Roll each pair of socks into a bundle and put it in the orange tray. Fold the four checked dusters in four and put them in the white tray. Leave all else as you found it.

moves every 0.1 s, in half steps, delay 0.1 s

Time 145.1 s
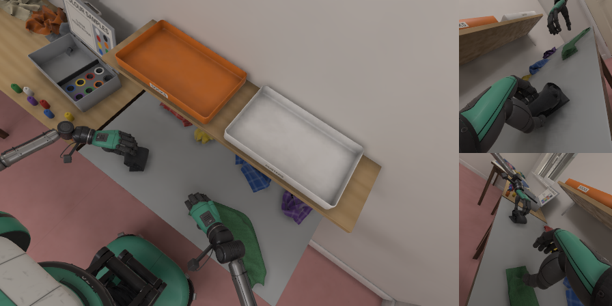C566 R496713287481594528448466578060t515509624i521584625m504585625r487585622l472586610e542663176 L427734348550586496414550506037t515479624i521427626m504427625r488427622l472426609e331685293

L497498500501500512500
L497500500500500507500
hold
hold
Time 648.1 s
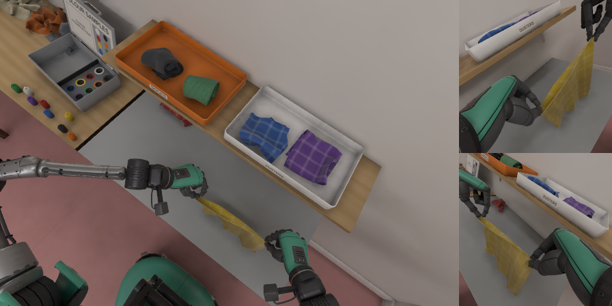C566 R548675261472594518517486598000t515540625i517551625m506545563r490543556l478542551e579662151 L500684296527594479414514451000t516460623i516446624m507455563r490457556l478458551e382635289

hold
hold
hold
hold
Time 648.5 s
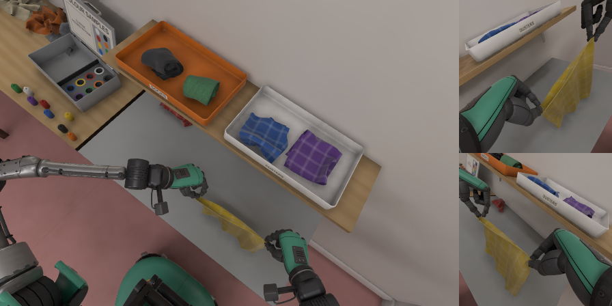C566 R548675261472594518517486598000t515540625i517551625m506545563r490543556l478542551e579662151 L500684296527594479414514451000t516460623i516446624m507455563r490457556l478458551e382635289

hold
hold
hold
hold
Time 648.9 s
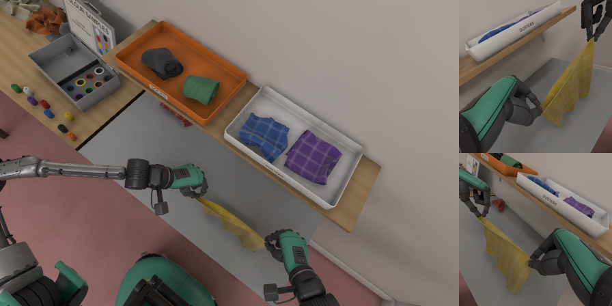C566 R548675261472594518517486598000t515540625i517551625m506545563r490543556l478542551e579662151 L500684296527594479414514451000t516460623i516446624m507455563r490457556l478458551e382635289

hold
hold
hold
hold
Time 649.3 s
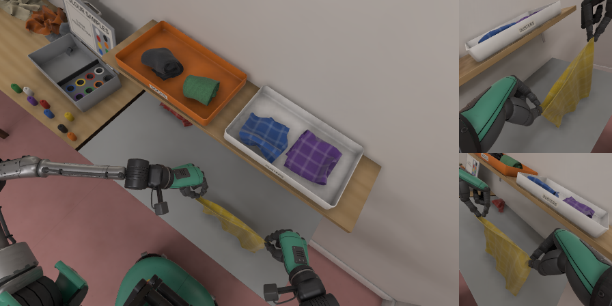C566 R548675261472594518517486598000t515540625i517551625m506545563r490543556l478542551e579662151 L500684296527594479414514451000t516460623i516446624m507455563r490457556l478458551e382635289

hold
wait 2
R502508503503502500500 L502508503503498498500
R506518508506502501500 L505518507504498495500
R511524512507500500500 L511524512503500493500
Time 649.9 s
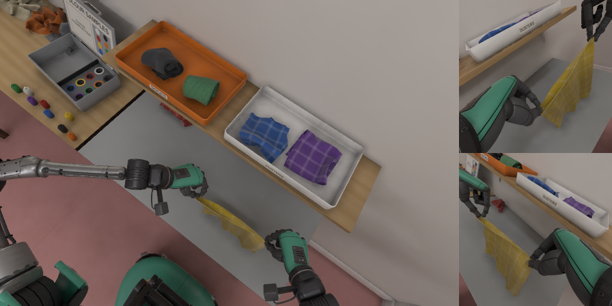C566 R549676261472594519517485597000t515540625i517551625m506545563r490543556l478542551e579663151 L500685297527594480414515450000t516460623i516446624m507455563r490457556l478458551e382635289

R515522519509500499500 L514524520504500492500
R518520526509500499500 L517520525505500494500
R519518528508500497500 L519518528505500494500
R521518527508500497500 L521516530504500492500
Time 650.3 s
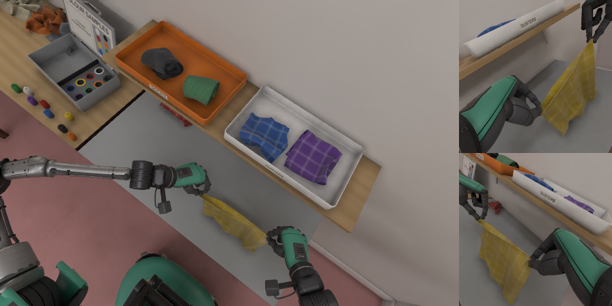C566 R552680266472593524517480596000t515540625i517551625m506545563r490543556l478542551e579665151 L503690301532593483415520451000t516460623i516446624m507455563r490457556l478458551e384637291

R518518526509500499500e499506506 L518518526504500492500
R518522526509500499500 L517522525506500491500
R519524523510500498500 L517524525506500491500
R518526522510500498500 L516526523504500492500
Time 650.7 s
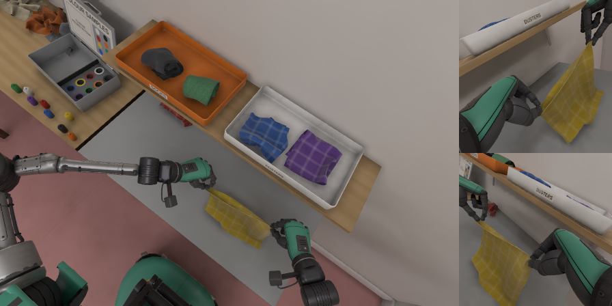C566 R556685272474592530517474595000t515540625i517551625m506545563r490543556l478542551e579667153 L508694307537592486416527452000t516460623i516446624m507455563r490457556l478458551e387638293

R516524523509500499500 L516524523504498492500
R514522520507500500500 L512520521504498492500
R512516514506500498500 L509516516503500493500
R507508507 L506508508
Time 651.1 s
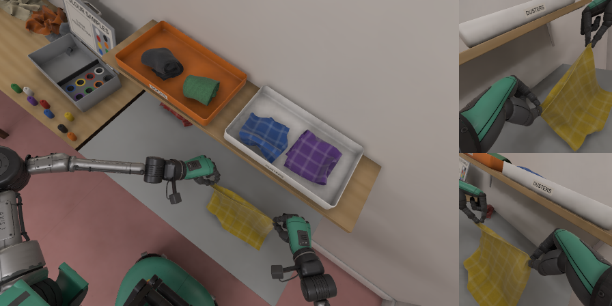C566 R560690277474590536517468593000t515540625i517551625m506545563r490543556l478542551e578670154 L511700312542590489418533453000t516460623i516445624m507455563r490457556l478458551e391641295

R501502502
hold
hold
hold
hold
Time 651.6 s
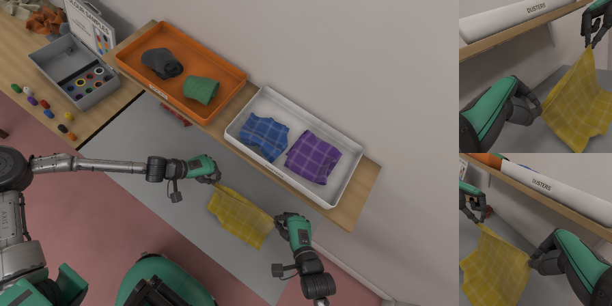C566 R561691278475590537516466593000t515540625i517551625m506545563r490543556l478542551e578671154 L512701313544589489419534453000t516460623i516445624m507455563r490457556l478458551e391642295

hold
R503508505503500500500 L503508505502500499500
R507516510504500499500 L507518510
R510526515504500499500 L511526516502500496500
R514530520504500499500 L512528521
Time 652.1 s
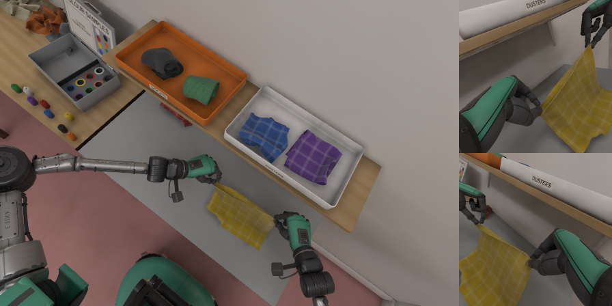C566 R562694279475589539516464592000t515540625i517551625m506545563r490543556l478542551e577672155 L513703314544589490419535453000t516460623i516445624m507455563r490457556l478458551e392644296

R515534521504500499500 L512534521502500496500
R514532520506500498500 L515532521504500495500
R514534517 L514534520502500496500
R513534518504500499500 L513534518502500496500
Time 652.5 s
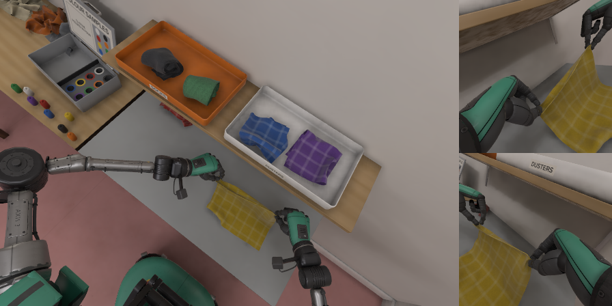C566 R564700283476588541516462591000t515540625i517550625m506545563r490543556l478542551e576676157 L516710319547588492420538454000t516460623i516445624m507455563r490457556l478458551e396649297

R511536516 L511536516
R510536515503500500500 L510534515500500497500
R509530513 L508528514
R508522509502502499500 L505524511
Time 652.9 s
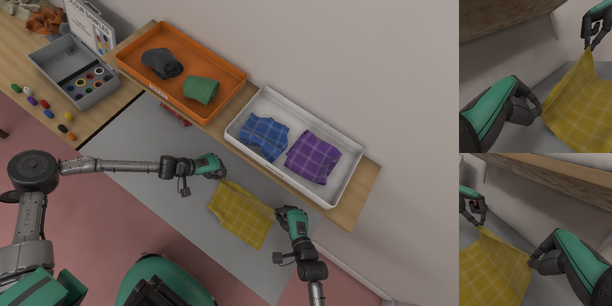C566 R567709287476587543516459590000t515540625i517550625m506545563r490543556l478542551e575679160 L519718323548587492420540455000t516460623i516445624m507455563r490457556l478458551e400655298

R503512505 L503512505502498499500
L501502502
hold
hold
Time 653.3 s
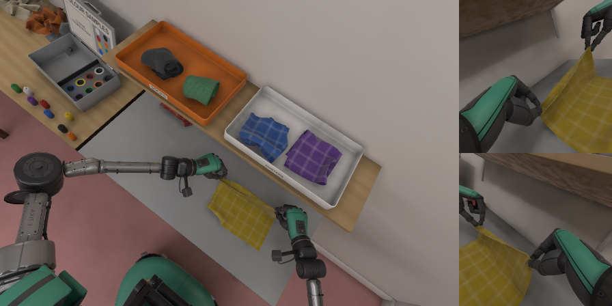C566 R568711289476587544517459590000t515540625i517550625m506545563r490543556l478542551e574681161 L520721324549587493421541454000t516460623i516445624m507455563r490457556l478458551e401659298

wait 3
R505498504504498499500 L505498507502500496500
R510498510510498498500 L510498515506502491500
R514502517515500497500 L515500521508502487500
R515502521517500496500 L517502527507500485500
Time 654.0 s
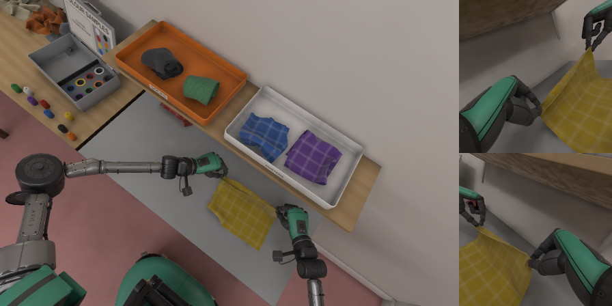C566 R569711290477585547516456588000t515540625i517550625m506545563r490543556l478542551e574681162 L521721325552585494422544456000t516460623i516445624m507455563r490457556l478458551e401661298

R517502525515500497500 L516502530507500485500
R517502525513500498500 L516502530508500487500
R515502521512500499500 L516502523506500491500
R513502518509500499500 L513502518504498492500
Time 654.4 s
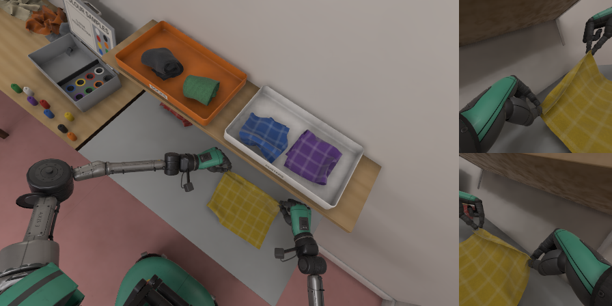C566 R573711295478580556515446583000t515540625i517550625m506545563r490543556l478542551e573684165 L525721332560580499427554459000t516460623i516445624m507455563r490457556l478458551e404668297

Re499502508
R501500502502500499500 L500500503
hold
R500498500
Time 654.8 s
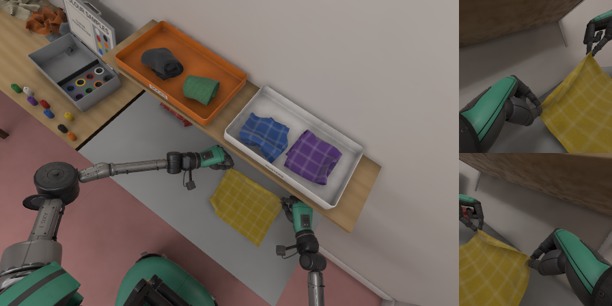C566 R575712298479578559514443581000t515540625i517550625m506545563r490543556l478542551e572685167 L527721334562578500429557459000t516460623i516445624m507455563r490457556l478458551e406671296

hold
hold
hold
R501500502 L504500502500500503500
R502502506 L506502505497500507500
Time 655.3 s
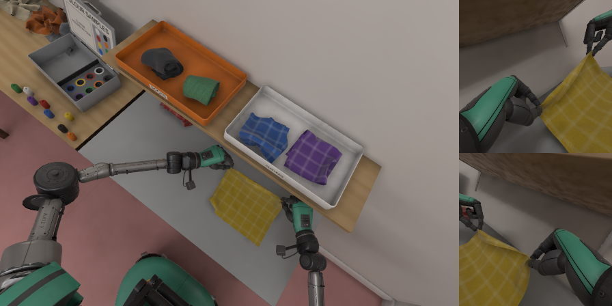C566 R575712298479578559514443581000t515540625i517550625m506545563r490543556l478542551e572685167 L527721334563578500429557459000t516460623i516445624m507455563r490457556l478458551e406671296

R505504511 L508502509495498511500
R509506513 L511502512494496512500
R509506513 L512504514495496513500
R509506513 L511504512495498513500
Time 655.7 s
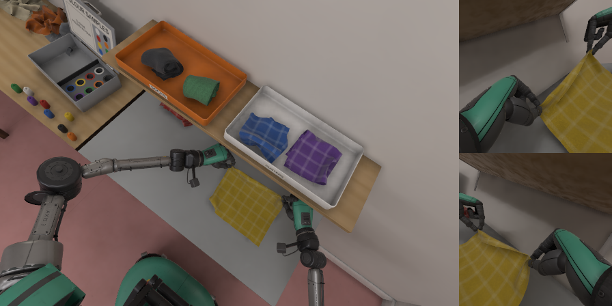C566 R576713300479578559514443581000t515540625i517550625m506545563r490543556l478542551e571686169 L528722336557582499426551456000t516460623i516445624m507455563r490457556l478458551e410665299

R509504513 L511504512495498513500
R508504511 L509504513495496513500
R507504510 L508502511495496511500
R506504508 L507500510497498509500
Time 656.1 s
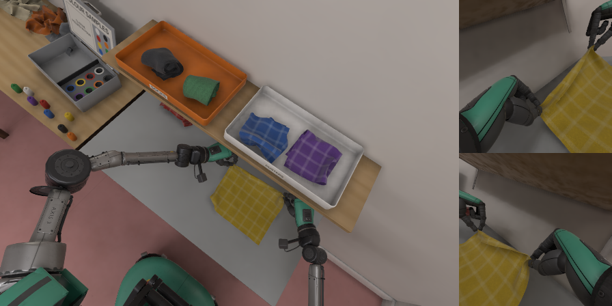C566 R578714303479578559514443581000t515540625i517550625m506545563r490543556l478542551e570688173 L530723339549587496422542453000t516460623i516445624m507455563r490457556l478458551e419655301

hold
hold
R500498500
hold
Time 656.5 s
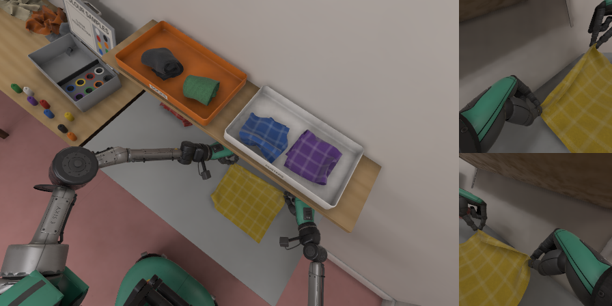C566 R579715304479578559514443581000t515540625i517550625m506545563r490543556l478542551e569688174 L531724340545589496421538451000t516460623i516445624m507455563r490457556l478458551e423651301

hold
L500500500
hold
R497498492 L495498493498500504500
R491494484498502501500 L491496484495500506500
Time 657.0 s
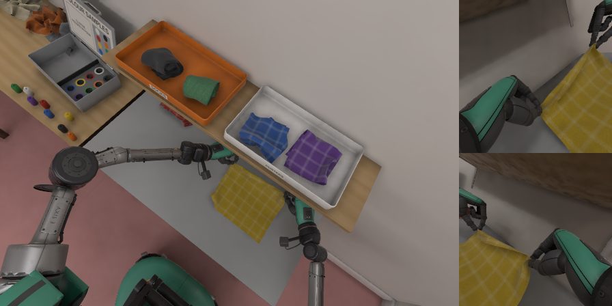C566 R579715304479578559514443581000t515540625i517550625m506545563r490543556l478542551e569688174 L531724340545589496421538451000t516460623i516445624m507455563r490457556l478458551e423651301

R484492477 L488492476494500509500
R482490474497502500500 L485492471494500512500
R481492472496502501500 L483492473492500513500
R482492474496500501500e515478473 L484494474490500514500
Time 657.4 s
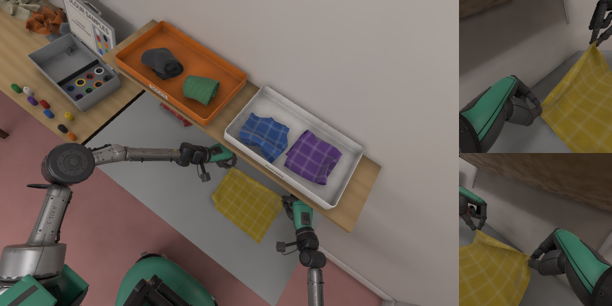C566 R576713299480579558516444581000t515540625i517550625m506545563r490543556l478542551e572686169 L528722335539592491419529449000t516460623i516446624m507455563r490457556l478458551e424643300

R485496479 L489496481492500513500
R490500485498500501500 L494498487495500511500e520470491
R492502489 L495500489494500509500e511486495
R490500490497500500500 L493500490496500508500e507488495
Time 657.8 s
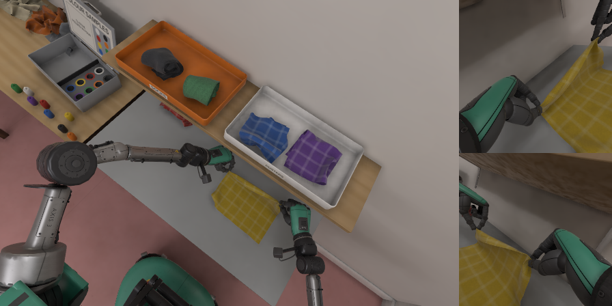C566 R573713295480580557516446582000t515540625i517551625m506545563r490543556l478542551e574682164 L526722331531594487417520448000t516460623i516446624m507455563r490457556l478458551e428633298

R491502487e501494494 L495500489494500509500e503492498
R491498487498502501500e501498487 L496496491494500509500e502494499
R490506485 L492506489492500510500e504498499
R491498487497500500500 L495500489492500510500e505492497
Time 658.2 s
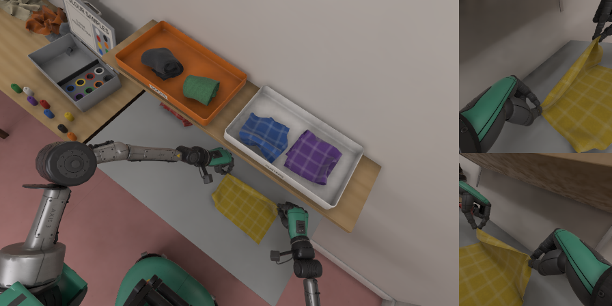C566 R571713292480581555518447583000t515540625i517551625m506545563r490543556l478542551e574682162 L524723329524595483416512448000t516460623i516446624m507455563r490457556l478458551e429632298

R486502483497500500500 L492500486492500513500e508490497
R484502480497502500500 L491500484490500514500e512488496
R487504482 L491504487490500514500e512492496
R491500487498500501500 L495500493492502510500
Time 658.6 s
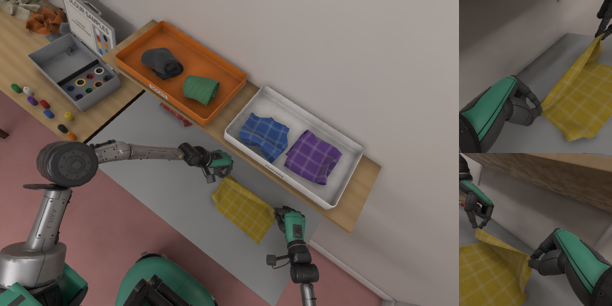C566 R568714288481582554518449584000t515540625i517551625m506545563r490543556l478542551e573683158 L522723326515596476415500447000t516460623i516446624m507455563r490457556l478458551e431630297

hold
R499500498 L499500498
hold
hold
hold
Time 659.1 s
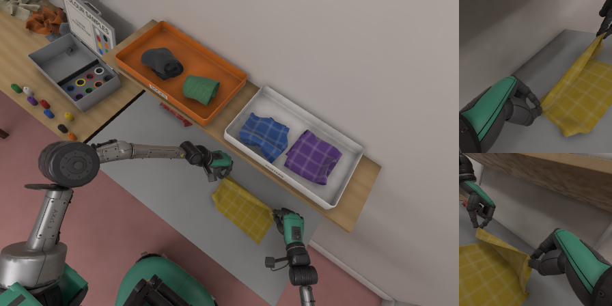C566 R567714287480582553518450585000t515540625i517551625m506545563r490543556l478542551e573682157 L521723325512596474415496448000t516460623i516446624m507455563r490457556l478458551e431630297

R499498498 L498496497504500492500
R498494497 L495494493510500486500
R495490496 L492490491514498478500
R494488495 L490488490516498474500
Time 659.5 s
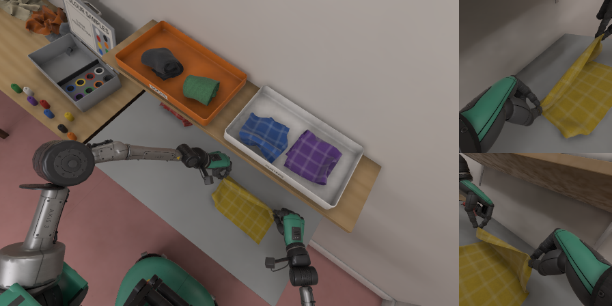C566 R567713287480582553518450585000t515540625i517551625m506545563r490543556l478542551e573682156 L521723324519596478415505448000t516460623i516446624m507455563r490457556l478458551e429629297

R495490493 L490490490516500474500
R497490495 L494488487516500477500e454518508
R495490496 L491490484516498477500e446530506
R495488496 L490490485517496476500e430556508
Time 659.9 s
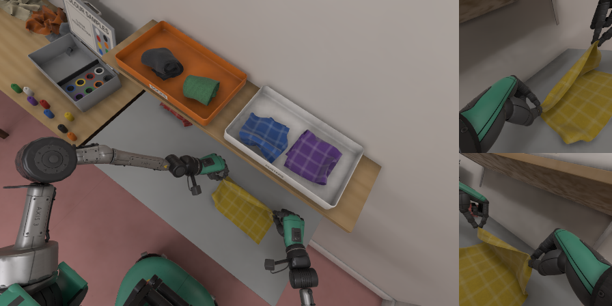C566 R566711285480582553518450585000t515540625i517551625m506545563r490543556l478542551e574682155 L520720322537593490418527449000t516460623i516446624m507455563r490457556l478458551e419631298

R494484492498500501500 L488484486514498475500e425566504
R492476489496500501500 L485480486511500478500e432554496
R489464484493500500500 L485466481506500484500e443530491
R485456479491500501500 L480460475497500492500e450508488
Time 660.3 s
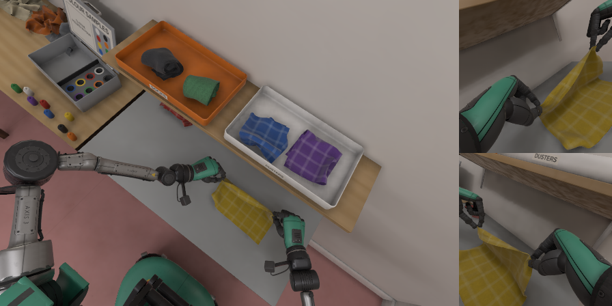C566 R565707284480583551518452586000t515540625i517551625m506545563r490543556l478542551e574681154 L518716319552586500425545452000t516460623i516445624m507455563r490457556l478458551e405642299

R483450475490500502500 L478456469492502496500e456492486
R480446475488500504500 L481450469491502497500e458480485
R481452477488500504500 L481454472492502499500
R485460481490500502500 L483464475493502500500
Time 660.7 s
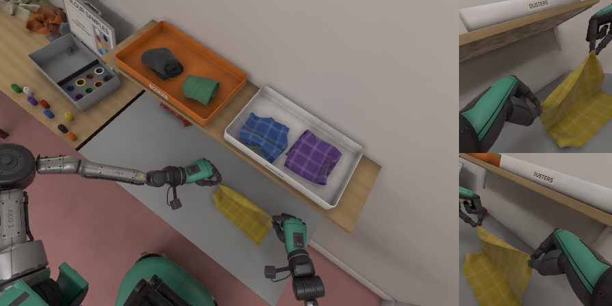C566 R560697278478587544520459589000t515540625i517551625m506545563r490543556l478542551e576676152 L513706313554584495426545450000t516460623i516445624m507455563r490457556l478458551e395641296

R492470489e503478498 L490472485
R497488495497498500500 L495490493497500500500
hold
R500502500
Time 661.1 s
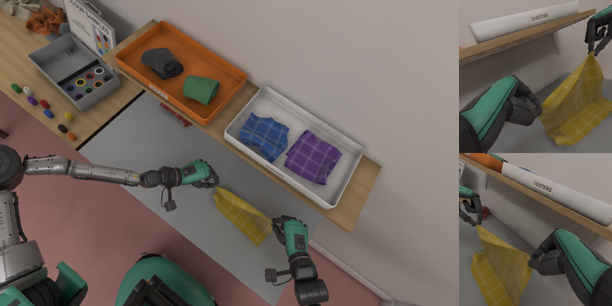C566 R559692276478588541519463591000t515540625i517551625m506545563r490543556l478542551e577672151 L511702310555583492426544449000t516460623i516445624m507455563r490457556l478458551e391636294

hold
hold
hold
Le497508502
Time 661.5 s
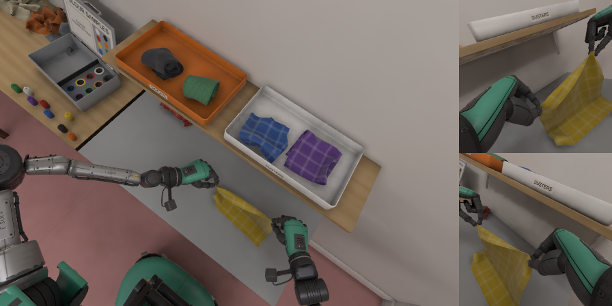C566 R559692276477588541519463591000t515540625i517551625m506545563r490543556l478542551e577672151 L511702310555583492426544449000t516460623i516445624m507455563r490457556l478458551e391637295

Le489522498
Le486530498
Le486530498
Le486528498
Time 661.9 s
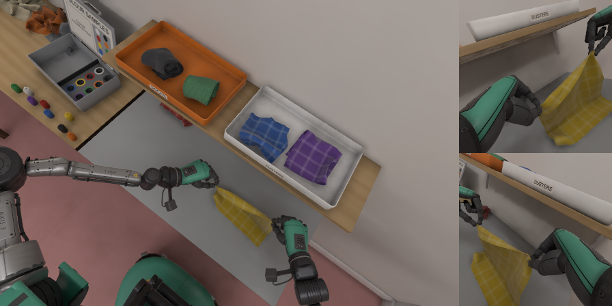C566 R559692276478588541519463591000t515540625i517551625m506545563r490543556l478542551e577672151 L512702310555583492426544449000t516460623i516445624m507455563r490457556l478458551e390641294

Le489532498
Le487536495
Le489530495
Le489532495
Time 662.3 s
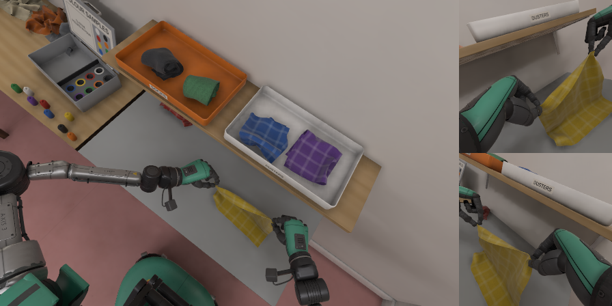C566 R559692276478588541519463591000t515540625i517551625m506545563r490543556l478542551e577672151 L512702310555583492426544449000t516460623i516445624m507455563r490457556l478458551e387647294

Le492534496
Le490536492
R500500500 Le493536493
Le492538491
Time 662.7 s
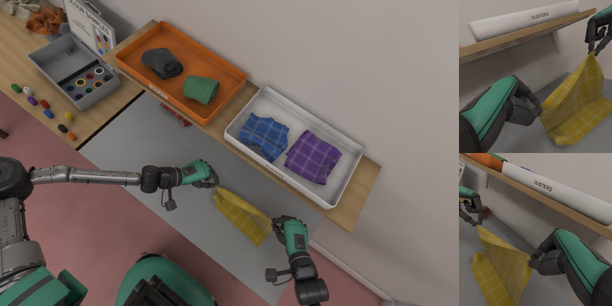C566 R559692276477588541519463591000t515540625i517551625m506545563r490543556l478542551e577672151 L511702310555583492426544449000t516460623i516445624m507455563r490457556l478458551e385654293

Le494540492
Le496538491
Le498540490
Le498542487
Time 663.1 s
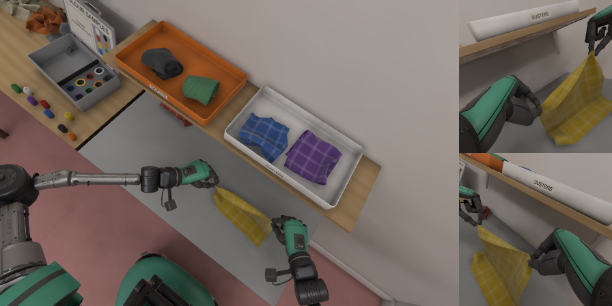C566 R559692276477588541519463591000t515540625i517551625m506545563r490543556l478542551e577672151 L511702310555583492426544449000t516460623i516445624m507455563r490457556l478458551e384662291

Le500546486
L498498501e501548484
Le503548483
hold
